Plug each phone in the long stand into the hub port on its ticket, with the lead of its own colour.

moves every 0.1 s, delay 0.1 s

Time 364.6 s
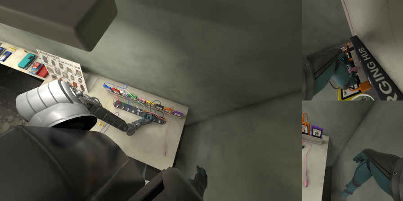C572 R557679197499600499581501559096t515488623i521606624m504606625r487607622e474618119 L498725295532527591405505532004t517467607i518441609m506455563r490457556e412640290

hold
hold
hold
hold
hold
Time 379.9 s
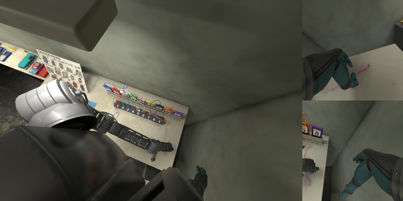C572 R557679197499600499581501559096t515488623i521606624m504606625r487607622e474618119 L530736224504599491400504502011t517471606i518434608m506456574r490460566e432647268

L500511481500499499500e506499480
L499517480500498499500t500495500i500506499e509499475
L499517486
L500512494
L500506499i501505500
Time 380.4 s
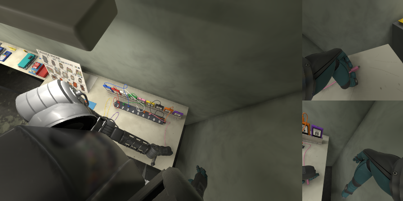C572 R557679197499600499581501559096t515488623i521606624m504606625r487607622e474618119 L530742216505599491400505501004t518467606i518439608m506456574r490460566e436646259

Lt500499500i501505500
hold
Lt500498501i500505500
Lt500497501i500505500
Lt501501500i499500500
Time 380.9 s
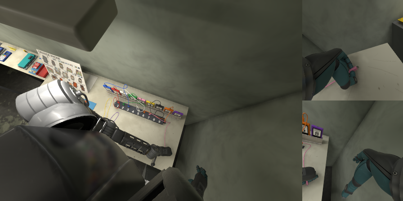C572 R557679197499600499581501559096t515488623i521606624m504606625r487607622e474618119 L530742215505599491400505501000t517466606i519445608m506456574r490460566e436646258

Lt501499499i501501498m500500499
Lt501496498i501503497m500500497r500500497
Li501504497
Lt500495499i500505498m500500497r500500497
L500500501t501494498i501506497m500500497r500500497
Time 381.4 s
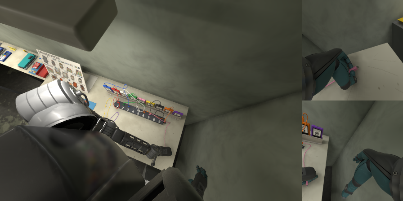C572 R557679197499600499581501559096t515488623i521606624m504606625r487607622e474618119 L530743216505599491400505501000t518465605i519445607m506456571r490460563e437646258

L500496501t501489495i502511494m500500497
L500490501t502486492i503514491m500500497r500500497
L500484501505501499500t502486492m500500497r500499497
L500481501510502499500t502485492i502515491m500500497
L501479500514502498500m500500497r500499498
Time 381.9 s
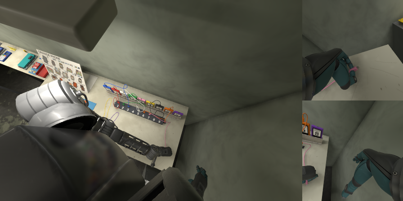C572 R557679197499600499581501559096t515488623i521606624m504606625r487607622e474618119 L530737216506600497400506502000t517464606i519446608m507456566r490459558e433646259

L502478503517503497500m500500497r500499498
L502478504518503497500m500499498
L503478506519503497500
L504478507519503497500m500499499r500499499
L504480508518504497500
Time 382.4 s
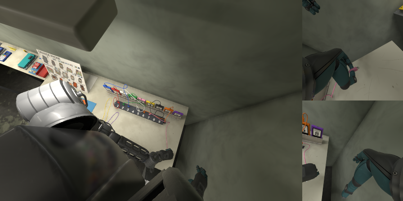C572 R557679197499600499581501559096t515488623i521606624m504606625r487607622e474618119 L531725220512595528401510509000t517465606i519446609m507455563r490458556e430646255

L504481510518504497500
L505483511519503497500
L505484512519503497500
L506485513518503497500
L505487515518503497500
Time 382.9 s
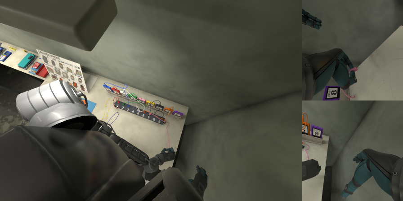C572 R557679197499600499581501559096t515488623i521606624m504606625r487607622e474618119 L534716227519581556402511518000t517465606i519446609m507455563r490457556e432646255

L505489515518503497500
L506490516518503497500
L507491517518504497500
L507494518519504497500
L507496518519503497500
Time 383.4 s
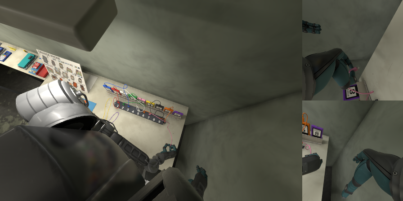C572 R557679197499600499581501559096t515488623i521606624m504606625r487607622e474618119 L537710236527557577404509527000t517465606i519446609m507455563r490457556e435646258

L507498518518503497500
L507499519518503497500
L506502521518503497500
L507504520518503497500
L509508523515503498500e520500510
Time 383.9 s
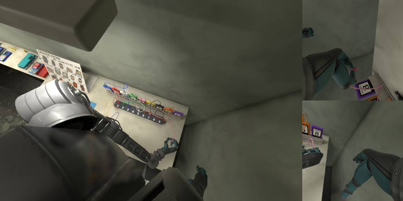C572 R557679197499600499581501559096t515488623i521606624m504606625r487607622e474618119 L541709247534528590406504534000t517465606i519446609m507455563r490457556e442647261

L510510525511502499500e524499515
L509511524506501499500e522498516
L506510517e517498512
L504507509e509499507
L502503504e504500503
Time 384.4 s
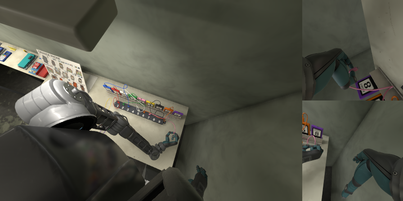C572 R557679197499600499581501559096t515488623i521606624m504606625r487607622e474618119 L545714256536517591407502537000t517465606i519446609m507455563r490457556e452646267

hold
hold
hold
L497498496
L493496492499500500500
L490496491495499501500
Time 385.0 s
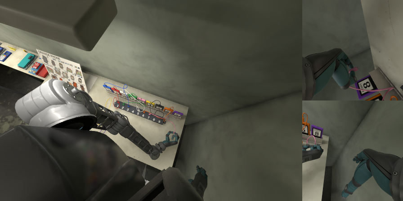C572 R557679197499600499581501559096t515488623i521606624m504606625r487607622e474618119 L544713255536518591407502537000t517465606i519446609m507455563r490457556e450646267

L489497493490499503500
L488498494486498504500
L486498492483498504500
L484498491482498504500
L482499492482498504500
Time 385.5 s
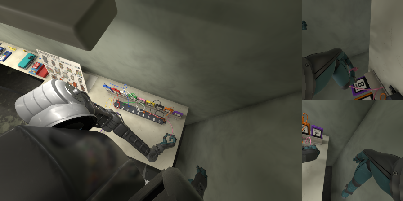C572 R557679197499600499581501559096t515488623i521606624m504606625r487607622e474618119 L537713251532543585406505533000t517465606i519446609m507455563r490457556e439647271

L481501493482498504500
L480502492482498504500
L478502493482498505500
L478503493482497505500
L477505493482497504500
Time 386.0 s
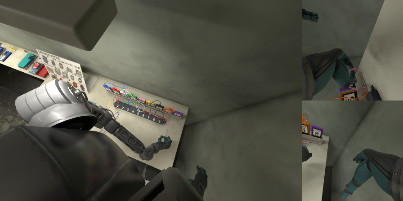C572 R557679197499600499581501559096t515488623i521606624m504606625r487607622e474618119 L526715246524570567404506527000t517465606i519446609m507455563r490457556e427646276

L477506492482498504500
L476506493482498504500
L476507494482498505500
L477509494482498505500
L477510494482498504500e485493515
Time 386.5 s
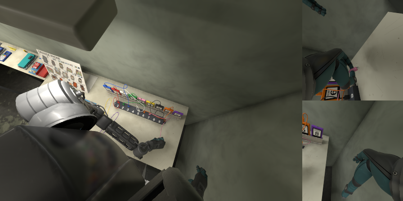C572 R557679197499600499581501559096t515488623i521606624m504606625r487607622e474618119 L513719242515590542403506522000t517465606i519446609m507455563r490457556e416643281

L477510494482497504500
L478511495482498505500
L479512495482498505500
L480513496482498504500
L480515496482497504500
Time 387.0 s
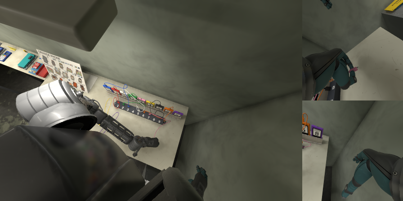C572 R557679197499600499581501559096t515488623i521606624m504606625r487607622e474618119 L502726238506599511401504516000t517465606i519446609m507455563r490457556e410640288

L482516497482498505500
L484516498482498505500
L486517498483498504500
L485523497488498503500
L487527496
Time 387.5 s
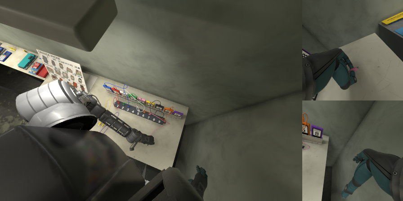C572 R557679197499600499581501559096t515488623i521606624m504606625r487607622e474618119 L493735235499598483401501512000t517465606i519446609m507455563r490457556e409638293

L491524497498500500500
L495516497
L499509501
Li503515489
L500501500
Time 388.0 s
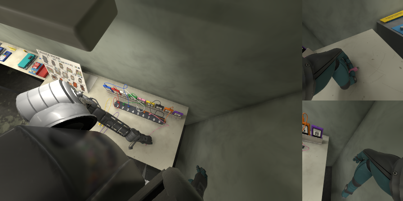C572 R557679197499600499581501559096t515488623i521606624m504606625r487607622e474618119 L490742234499598481401501512000t517465606i519446609m507455563r490457556e409639289

Lt502488494i502511492
Lt501496498i501504497
Lt500501500i500499500
Lt500504500i499497500
Lt500506502i499495500
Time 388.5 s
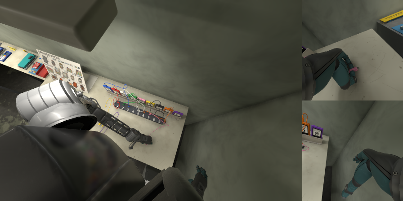C572 R557679197499600499581501559096t515488623i521606624m504606625r487607622e474618119 L490743234499598481401501512001t517466606i519445608m507455563r490457556e409639288

Lt499517501i497480499m500501505r500502504
Lt498517501i497478499m500501506r500503506
Lt498516500i498483499m500500507r500502508
Lt498511499m500500506
Lm500500505r500500504
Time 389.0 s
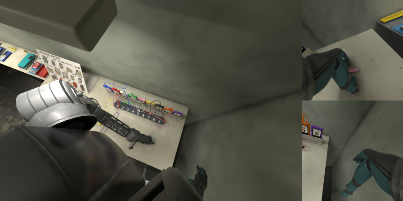C572 R557679197499600499581501559096t515488623i521606624m504606625r487607622e474618119 L491742234499598481401501512031t515485607i516422607m507456570r490460564e409639289

Lm500501504
Lt500503499
Lr500500501
Lt501502499
L499501501
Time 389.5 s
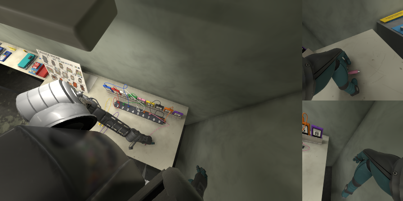C572 R557679197499600499581501559096t515488623i521606624m504606625r487607622e474618119 L491742234499598481401501512033t515487608i516422607m507457574r490460566e409639289

L499500501t501501499
L499498500
L500495500
L500493500t501498499
L500490500t501497499
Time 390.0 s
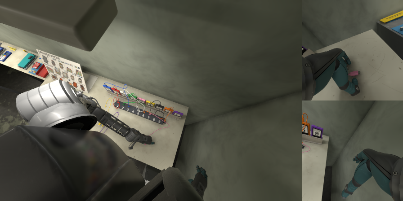C572 R557679197499600499581501559096t515488623i521606624m504606625r487607622e474618119 L490740234499598481401501512032t516487608i516422607m507457574r490460566e408639290

L500490500t500497499
L500493500
hold
hold
hold
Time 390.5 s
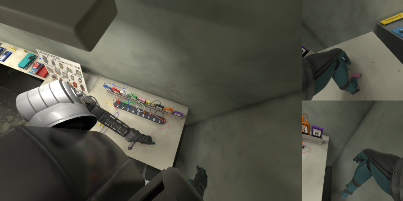C572 R557679197499600499581501559096t515488623i521606624m504606625r487607622e474618119 L490738234499598481401501512029t516484607i516422607m507457574r490460566e407638291

L501493502501500500500t501495500i501506500e499498506
L501483504503500499500t501488499i501512500e495495510
L501468511504500498500i501512500
L501458515505500498500t500498499i500502499r500500499
L502464517505500498500t500503500i500503500r501500500
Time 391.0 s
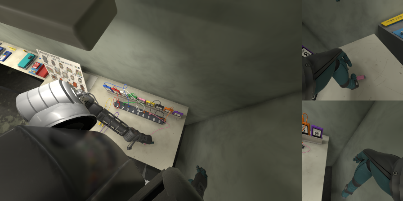C572 R557679197499600499581501559096t515488623i521606624m504606625r487607622e474618119 L491726238501599486401502512013t517473606i517433607m507457574r490460566e404634297

L502478514504500497500t500502501i500502500r501500500
L501492507t500498499i501510497m500500498r500500498
L500499503501500499500t501496500i500501500m500499500r499500500
Lt500497499i500502500
Lt501492498i501504499m500500499r500500499
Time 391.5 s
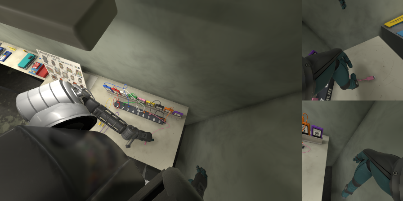C572 R557679197499600499581501559096t515488623i521606624m504606625r487607622e474618119 L491720242503599490401505512011t517473606i518436607m507456574r490460565e401632300

Lt500499500i500501500m500500501r500500501
Lt500500501i499497501
Li499495502
hold
hold
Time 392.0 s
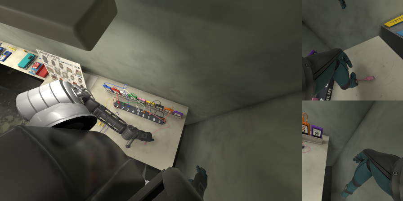C572 R557679197499600499581501559096t515488623i521606624m504606625r487607622e474618119 L491721242503599490401505512010t517471606i518435608m507456574r490460566e401632300

L500500500500502501500
L500500500500504501500
L500506500500508500500
L499515500500511500500
L499527501500514500500
L500534501500514500500
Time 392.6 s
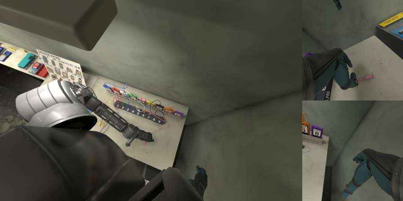C572 R557679197499600499581501559096t515488623i521606624m504606625r487607622e474618119 L491725242502599490403504524010t517471606i518435608m507456574r490460566e407633304

L500530501500511500500
L500519500500507500500
L499510500
L500504500
hold
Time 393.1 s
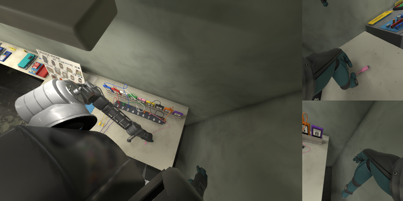C572 R557679197499600499581501559096t515488623i521606624m504606625r487607622e474618119 L491736242500599490408504538010t517471606i518435608m507456574r490460566e414635305

L500500501
hold
hold
L497502494
L495505488
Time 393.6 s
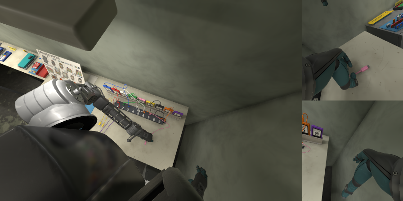C572 R557679197499600499581501559096t515488623i521606624m504606625r487607622e474618119 L490736242500599490408504538010t517471606i518435608m507456574r490460566e413635304

L493511483499500500500
L494516484t500495500i500505500
L495516489
L497512494i501505500
L499507500i501505500
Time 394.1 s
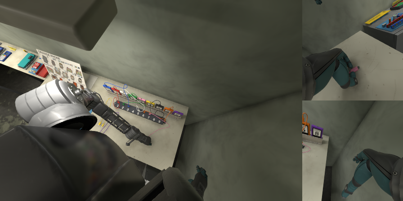C572 R557679197499600499581501559096t515488623i521606624m504606625r487607622e474618119 L488743235500599489408505538004t517467606i518439608m507456574r490460566e412638296

Li501505500
Lt500499501i500503500
Lt501501500i500501499m500500499
Lt501498499i500502498m500500497r500499498
L500502501t501497498i501504497r500500497
Lm500500497
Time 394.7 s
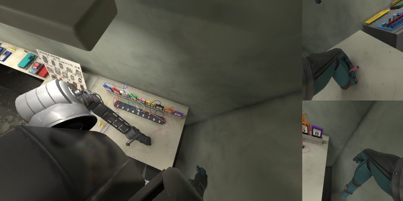C572 R557679197499600499581501559096t515488623i521606624m504606625r487607622e474618119 L488743235501599489408505538001t518466605i519442607m507456572r490459565e413638296

L500501500t500496499i501505498m500500497r500500497
Lm500500497r500500497
Lm500500497
L500500500t500495498i501507497m500500497r500500497
L500496500t501490495i502511494m500500497
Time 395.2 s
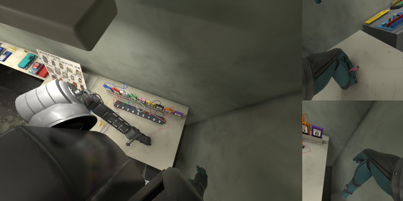C572 R557679197499600499581501559096t515488623i521606624m504606625r487607622e474618119 L488743235501599489408505538001t518466605i519442607m507456568r490460560e413638296

L500490501t502486493i503514492m500500497r500499497
L499480503503500499500m500500497e493493510
L499472504508500497500t501485492i503515491r500499498e486491507
L497468505512500495500m500499498r500499498
L496467508515500494500
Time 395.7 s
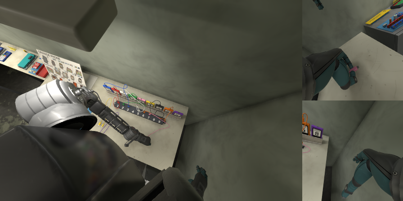C572 R557679197499600499581501559096t515488623i521606624m504606625r487607622e474618119 L487732237504600499408505538001t517465606i519443608m507456564r490458557e407635299

L496468513518500494500
L496469516518499493500
L496471518518500493500
L494473521518500493500
L495475524518500493500
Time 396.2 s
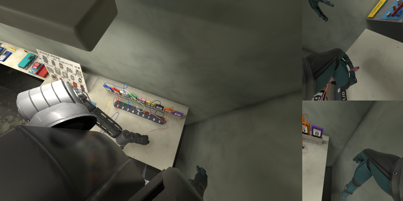C572 R557679197499600499581501559096t515488623i521606624m504606625r487607622e474618119 L486717247516594529408504539001t517465606i519443608m507455563r490458556e396629298

L494477526518500493500e488489506
L494478528518500493500
L494480530518500493500
L494482532518500493500
L495483533518500493500
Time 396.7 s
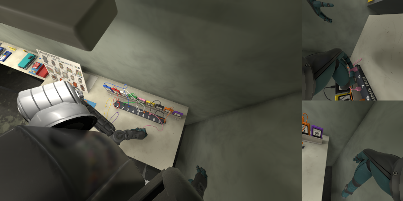C572 R557679197499600499581501559096t515488623i521606624m504606625r487607622e474618119 L483705263527578557408503539001t517465606i519443608m507455563r490458556e390623301

L494485534518499493500
L495487535518499493500
L495489537518500493500
L496490538517500493500
L496492538517500493500
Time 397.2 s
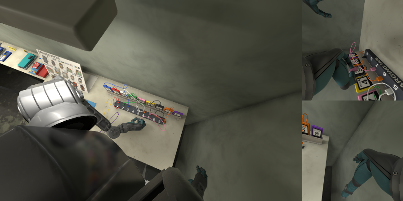C572 R557679197499600499581501559096t515488623i521606624m504606625r487607622e474618119 L481697282535553577408503539001t517465606i519443608m507455563r490458556e388618306

L496494538518500494500
L497495538518500494500
L498497538518499493500
L499499537518499493500
L500500536517500493500t503485492r500499500
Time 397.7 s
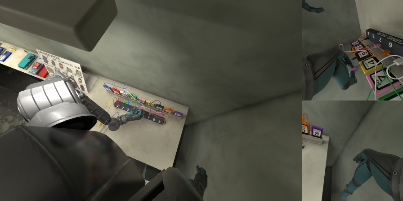C572 R557679197499600499581501559096t515488623i521606624m504606625r487607622e474618119 L480694302538522590408501539001t517465606i519443608m507455563r490458556e389617309

L502501540512500495500
L503503543507500497500
L503503535
L502503523
L501502511
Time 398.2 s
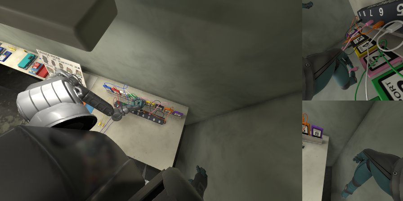C572 R557679197499600499581501559096t515488623i521606624m504606625r487607622e474618119 L481695320540509591408501540001t517465606i519443608m507455563r490457556e392617313

L501501505
L500501501i502516490
hold
hold
hold
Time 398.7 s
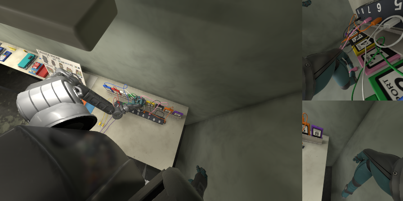C572 R557679197499600499581501559096t515488623i521606624m504606625r487607622e474618119 L481696321540509591408501540001t518466606i520443609m507455563r490457556e392616314

hold
L500502499498500498500
L499504499496501495500
L499505499496501496500
L500505499
L500505499
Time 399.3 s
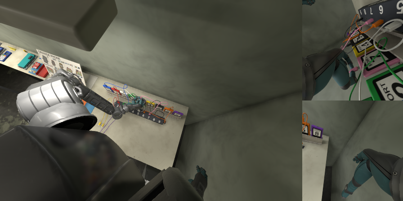C572 R557679197499600499581501559096t515488623i521606624m504606625r487607622e474618119 L481697321541511591409507540001t518466606i520443609m507455563r490457556e393618313

L500505499
hold
hold
hold
hold
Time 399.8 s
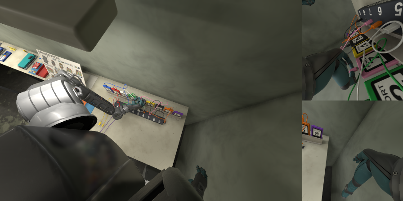C572 R557679197499600499581501559096t515488623i521606624m504606625r487607622e474618119 L481698321541511591409507540001t516465606i520443609m507455563r490457556e393618312

L498502500500500499500t503483490i502518488
L497503500500500497500t503482490
L497504500500501495500
L497504499500503494500
L496504500500504495500
L497503501497504498500
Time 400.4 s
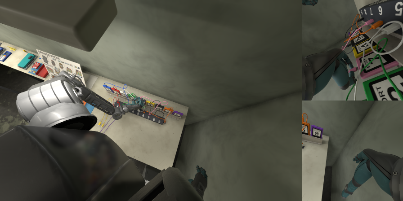C572 R557679197499600499581501559096t515488623i521606624m504606625r487607622e474618119 L480699320544508590411514542000t515464606i519443609m507455563r490457556e394620312

L499502502494502502500
L499502502492497504500
L500503501492491503500
L500504500495486502500
L499504499500485501500
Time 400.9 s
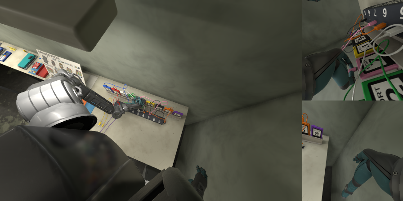C572 R557679197499600499581501559096t515488623i521606624m504606625r487607622e474618119 L481699321539519590408516536000t514464606i519443609m507455563r490457556e393619312

L498504497505487500500
L497503497507492499500
L497503497508500499500
L497503499506506499500
L498503501500508500500
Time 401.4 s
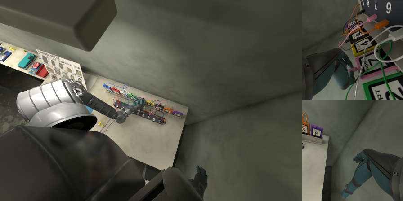C572 R557679197499600499581501559096t515488623i521606624m504606625r487607622e474618119 L480699321527509596405516526000t514464606i519444609m507455563r490457556e395624307

L498503501496507502500
L498503501497504502500
L498503500499502501500
hold
hold
